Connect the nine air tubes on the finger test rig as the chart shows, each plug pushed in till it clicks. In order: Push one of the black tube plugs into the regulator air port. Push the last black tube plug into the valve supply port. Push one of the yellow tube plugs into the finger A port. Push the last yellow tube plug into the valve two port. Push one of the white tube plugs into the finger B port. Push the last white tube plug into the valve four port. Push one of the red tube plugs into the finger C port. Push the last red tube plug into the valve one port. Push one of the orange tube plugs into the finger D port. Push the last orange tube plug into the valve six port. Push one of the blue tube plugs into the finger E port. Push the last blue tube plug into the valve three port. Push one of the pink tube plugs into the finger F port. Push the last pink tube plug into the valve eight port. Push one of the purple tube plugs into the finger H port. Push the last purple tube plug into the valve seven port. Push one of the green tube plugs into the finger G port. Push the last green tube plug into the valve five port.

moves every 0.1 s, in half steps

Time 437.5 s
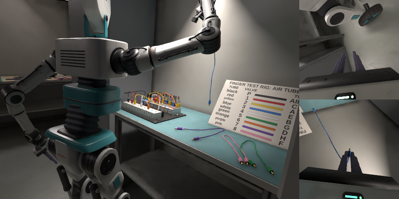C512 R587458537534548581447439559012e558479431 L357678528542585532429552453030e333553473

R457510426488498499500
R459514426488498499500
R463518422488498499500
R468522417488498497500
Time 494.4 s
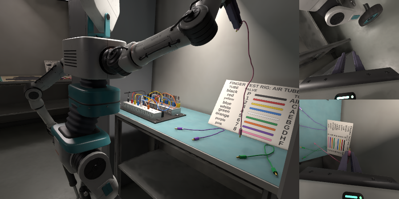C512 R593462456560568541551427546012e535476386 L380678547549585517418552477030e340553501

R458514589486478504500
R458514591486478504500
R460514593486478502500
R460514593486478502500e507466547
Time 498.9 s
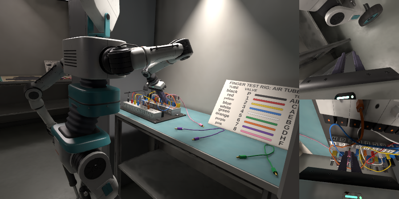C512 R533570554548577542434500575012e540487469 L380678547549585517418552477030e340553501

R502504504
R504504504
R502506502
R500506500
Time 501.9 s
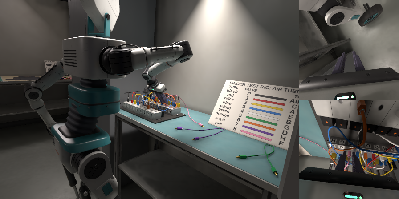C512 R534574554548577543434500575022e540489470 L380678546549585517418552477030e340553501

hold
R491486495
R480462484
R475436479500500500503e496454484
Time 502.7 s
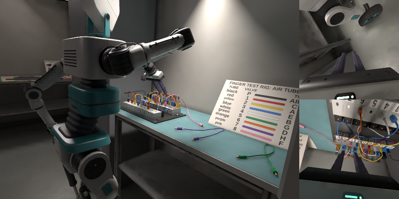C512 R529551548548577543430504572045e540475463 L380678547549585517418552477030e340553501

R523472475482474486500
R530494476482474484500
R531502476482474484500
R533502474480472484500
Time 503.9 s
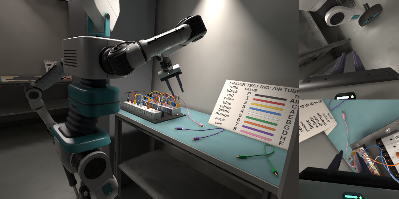C512 R551550528544585530410544508050e545469441 L380678546549585517418552477030e340553501

R536508462467484508500
R534510462467486510500
R532510464469486512500
R528510465470488516500
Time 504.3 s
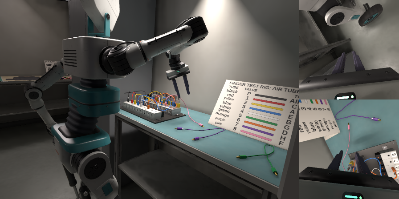C512 R559552520535593513408536487050e546471439 L380678547549585517418552477030e340553501

R526514467470488518500
R527516469472488519500
R526518467474488521500
R528518465472488521500e501518526
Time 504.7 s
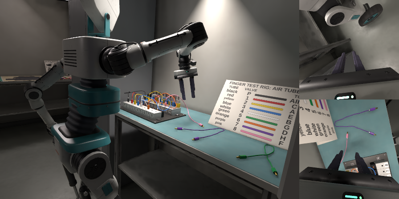C512 R565555512519598494405517472050e547475443 L380678547549585517418552477030e340553501

R530518462470486518500e498518534
R532518462469488512500e497520541
R532516462466490504500
R532514466465492494500
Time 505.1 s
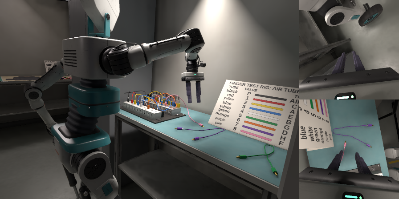C512 R572559504511595472407499462050e546479452 L380678547549585517418552477030e340553501

R529512469464494488500
R527508473466496486500
R525506473466498484500
R525514473466500484500
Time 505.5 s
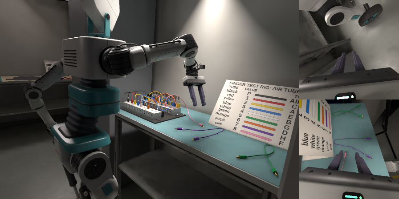C512 R578561498521583448409498460050e543484463 L380678547549585517418552477030e340553501

R527524473468502482500
R524544477474502485500e481548546
R515570488485500490500e488560534
R507564495493498495500e498556516
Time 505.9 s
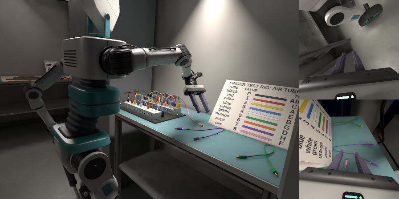C512 R583571493528569433408500461050e539496473 L380678547549585517418552477030e340553501

R502532498e504532502
Re504508498
R500500500500500500500
hold
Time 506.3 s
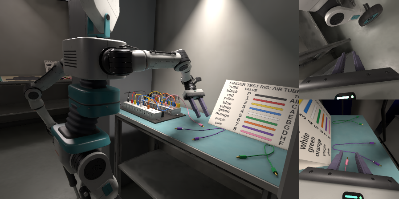C512 R583575493529568433408500461050e539500473 L380678547549585517418552477030e340553501

hold
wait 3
R498500500
hold
R500500500
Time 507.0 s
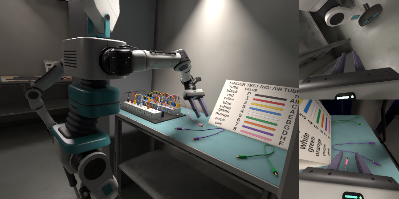C512 R583575493529568433408500461050e539500473 L380678547549585517418552477030e340553501

hold
hold
R497524510500506500473
R496546521500510500500
R497552525500508500500
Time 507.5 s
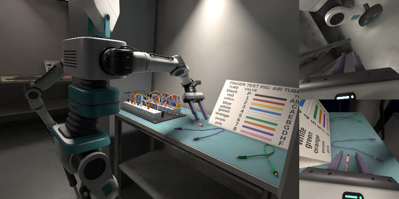C512 R582581496525568431406499465044e536506478 L380678547549585517418552477030e340553501

R498544518500506498500
R499536510
R501528506
R500516504
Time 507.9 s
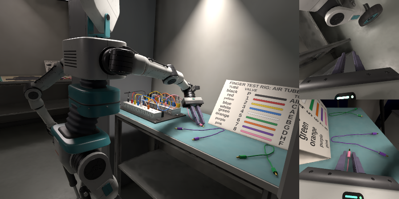C512 R582589497524568430405500467023e528518484 L380678547549585517418552477030e340553501

hold
hold
R500502500502500500477
hold
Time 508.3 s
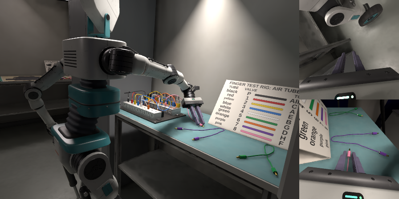C512 R582589498524568431406500467023e529518484 L380678547549585517418552477030e340553501

R502504500
R504504502500500500500
hold
hold
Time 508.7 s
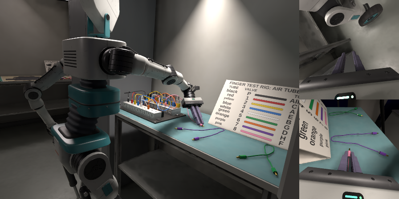C512 R582589498524568431405500467012e528519484 L380678547549585517418552477030e340553501

hold
hold
R502484502506500499500
R500466504514500500500
R498454504516500500500e554434447
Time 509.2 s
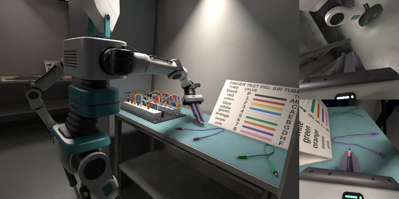C512 R582584498524572435406502467012e534511480 L380678547549585517418552477030e340553501

R497452506518500500500e545442451
R495452511526500497500e543432439
R492450515532500494500e540430427
R490456517536498494500e534438426
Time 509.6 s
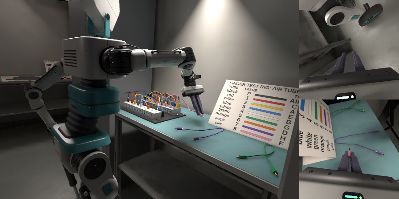C512 R580573501528583452406513467012e544496466 L380678547549585517418552477030e340553501

R490462519536498494500
R490466517536498496500
R492466517536498498500
R492466517538500498500
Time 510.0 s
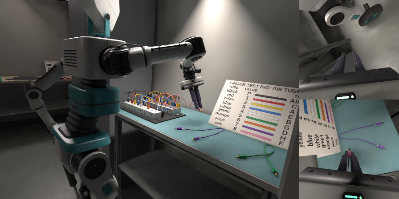C512 R579566505532591474407524470012e549487449 L380678547549585517418552477030e340553501

R490464519538502498500
R490460519536504496500
R490456519536506496500
R490454519534510496500e500484446
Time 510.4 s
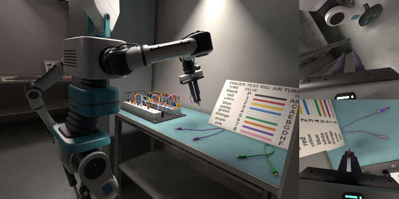C512 R576556509535594503408535484012e551484434 L380678547549585517418552477030e340553501

R490452519534514496500
R488448519532518494500
R488446517528520495500
R490444515525524493500
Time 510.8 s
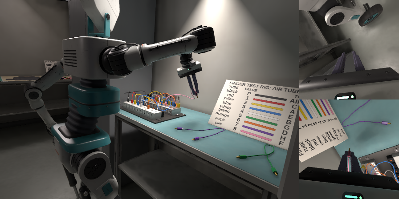C512 R574544514540589519409540506012e550481426 L380678547549585517418552477030e340553501

R492446515521528492500
R491446513519530490500
R491448511517532490500e488468519
R493448511515532488500
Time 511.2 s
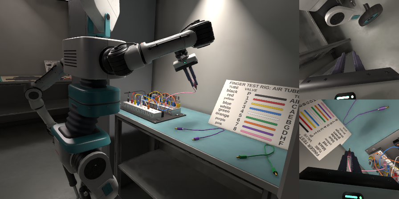C512 R572532516552583521417544533012e549476427 L380678547549585517418552477030e340553501

R491450509513532488500
R489452507513532488500
R483456508511532487500
R469464508510532485500
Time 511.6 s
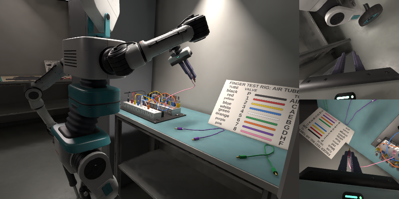C512 R568522518564575514432547556012e546469435 L380678546549585517418552477030e340553501

R451472508508532483500
R430482506504532481500e461460579
R414490506504530479500e436442590
R404494507505526477500e412430589
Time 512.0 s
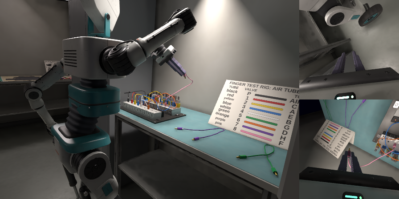C512 R552519519577564501455553572012e536460451 L380678547549585517418552477030e340553501

R398496508508524479500e393430585
R398504508514520484500e390444575
R400520507519518490500e421482565
R413548500524516497500
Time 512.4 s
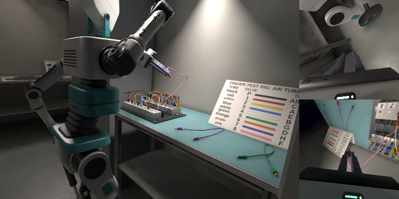C512 R529521521584554496473548583012e514449469 L380678547549585517418552477030e340553501

R429570496529516505500
R447580492530516513500
R459580491530514519500
R465574490531512521500
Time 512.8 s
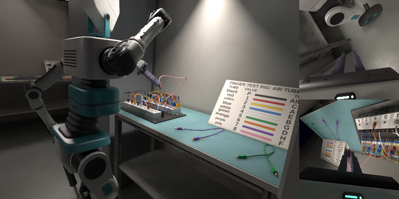C512 R518538519578563500480526595012e513455477 L380678547549585517418552477030e340553501

R468568486531510521500
R467572474529510521500
R470576467524510519500e519520504
R481580476518506514500
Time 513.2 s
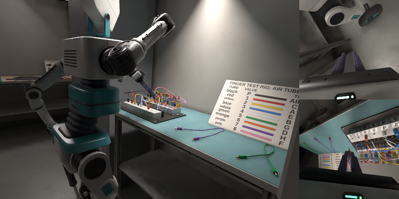C512 R512555513569572508485503599012e517460477 L380678546549585517418552477030e340553501

R495578491509504507500
R511562507
R520542518
R516520512
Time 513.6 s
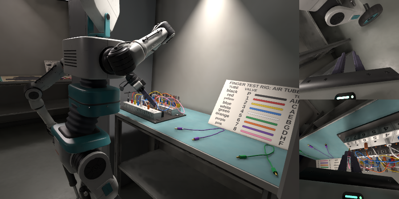C512 R514566514568573509486501599012e518468482 L380678547549585517418552477030e340553501

hold
hold
hold
hold
R500504500502500500500
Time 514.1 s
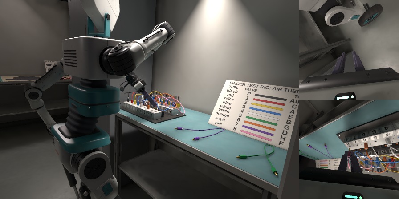C512 R514567515567573509486500599012e519468482 L380678547549585517418552477030e340553501

R500510502504500498500
R502512500
R502512500
R502510500
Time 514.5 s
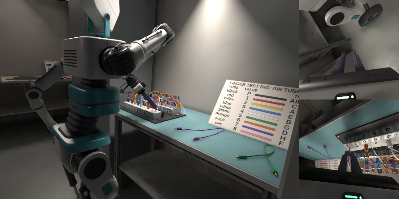C512 R515570515568572510486499599012e518470484 L380678547549585517418552477030e340553501

R502506502
R504504502
R506504501
R504506500
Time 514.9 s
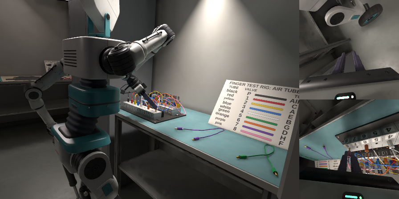C512 R516571515568572510486499599012e519470484 L380678547549585517418552477030e340553501

R500506500
R498506500
R498508500
hold
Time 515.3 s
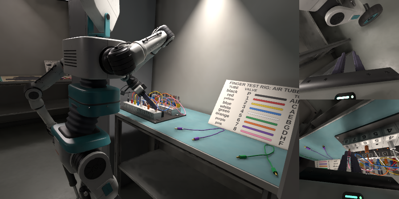C512 R516572515569572510486499599012e518471485 L380678547549585517418552477030e340553501

hold
R496510498
R496518498e510520503
R498524498e518530502
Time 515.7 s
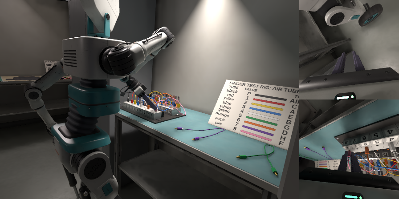C512 R516573515570571511486499599012e519473486 L380678547549585517418552477030e340553501

R498526498e516530502
R498528500e514530502
R496526500e518528500
R498528500
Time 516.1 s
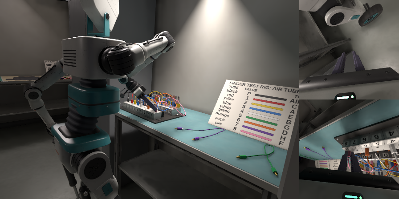C512 R516574515571570510486499599012e521478486 L380678546549585517418552477030e340553501

hold
hold
R498518498
R498510500
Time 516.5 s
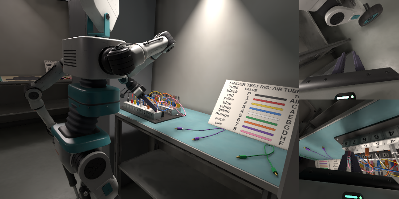C512 R516574515570570511486499599012e521478486 L380678547549585517418552477030e340553501

R496504500
R496498500
hold
hold
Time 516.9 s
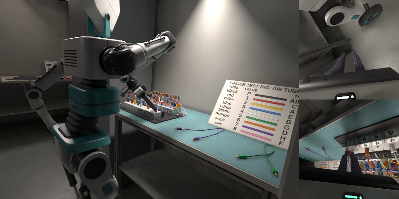C512 R516574515569572510486499599012e522478485 L380678547549585517418552477030e340553501

R496498500500500502510
hold
hold
hold
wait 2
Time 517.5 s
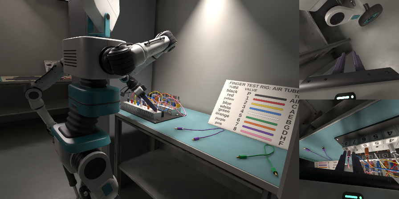C512 R515574515568572510486499599022e522478485 L380678547549585517418552477030e340553501

R492486497
R475462495
R467438494
R467418494
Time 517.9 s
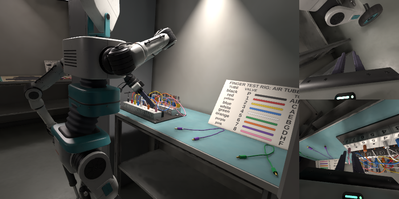C512 R511566514568573511486499599022e521473484 L380678547549585517418552477030e340553501

R481414490499500506500
R498420484498500516500
R515444476495502527504
R527478473494504533500e568496406
